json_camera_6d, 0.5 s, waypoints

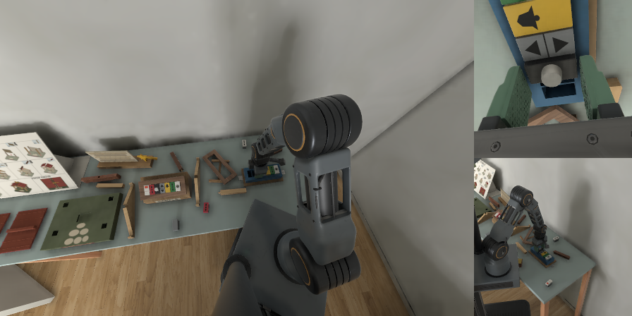R 100 61 777, 1 50 87, 15 86 -49, 50. Base. Head 24 61. Camera 775, 0 -49 -87
{"arm": {"position": [0.100, 0.061, 0.777], "rotation": [0.989, -0.130, 0.066, 0.146, 0.858, -0.493], "gripper": 0.050}, "base": [0.000, 0.000, 0.000], "head": [0.411, 1.058]}

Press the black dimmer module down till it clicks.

{"arm": {"position": [0.100, 0.056, 0.767], "rotation": [0.989, -0.126, 0.073, 0.146, 0.858, -0.492], "gripper": 0.025}, "base": [0.000, 0.000, 0.000], "head": [0.411, 1.058]}
